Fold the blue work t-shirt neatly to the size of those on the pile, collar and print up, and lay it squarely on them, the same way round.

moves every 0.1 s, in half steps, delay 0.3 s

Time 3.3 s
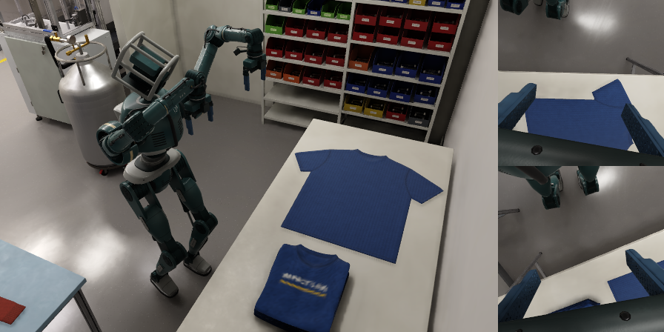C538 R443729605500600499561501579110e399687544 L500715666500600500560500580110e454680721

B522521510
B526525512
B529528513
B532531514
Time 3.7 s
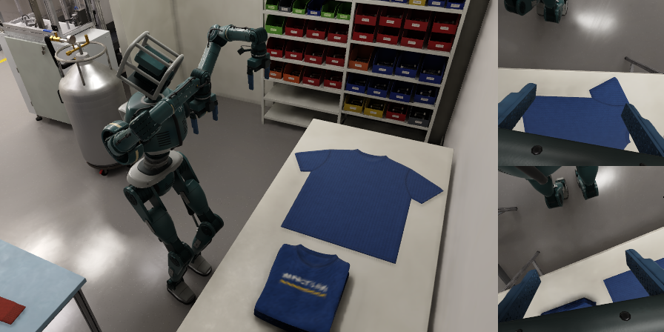C538 R448729606500600499560501580110e407687545 L505715668500600500559500580110e459680723

B534534516
B536536517
B538538517
B539539517
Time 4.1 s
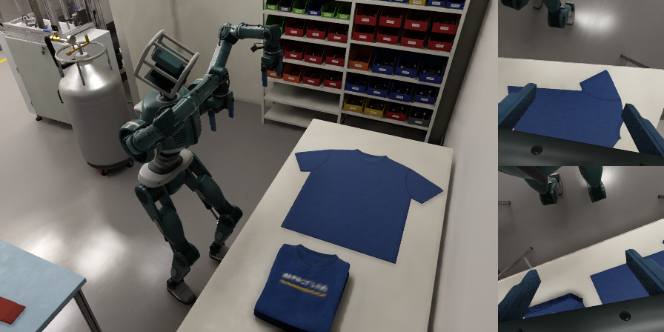C538 R468729611500600499557501582110e427687548 L522715675500600500556500583110e473680728

B539539518
B539538518
B537536517
B536535516
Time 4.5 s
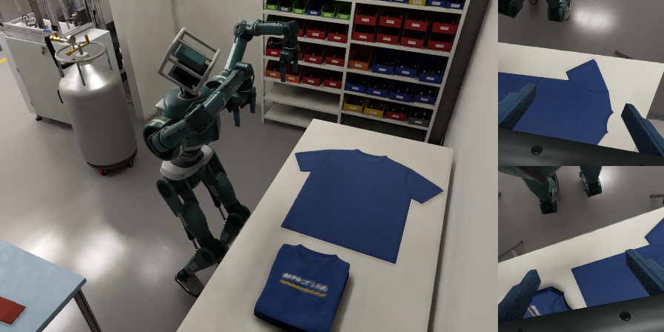C538 R488729618500600499553501585110e454687554 L540715684500600500552500585110e490680736

B534533515
B530530514
B526527513
B523523511
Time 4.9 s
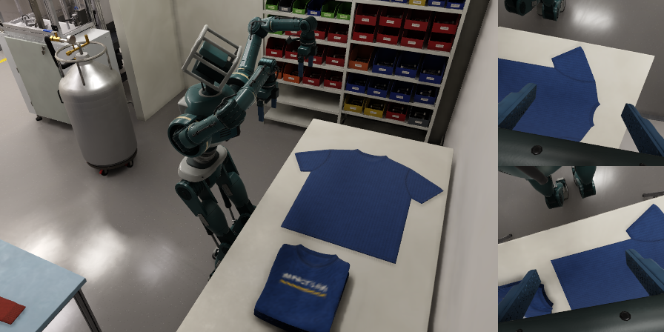C538 R515729628500600499548501588110e481687561 L562715697500600500547500588110e508680745

B519518508
B514513506
B509509504
hold
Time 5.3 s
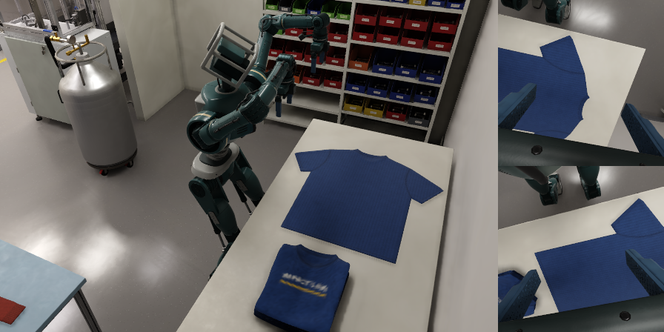C538 R532729636500600499544501590110e500687568 L576715707500600500544500590110e520680752

hold
hold
hold
hold
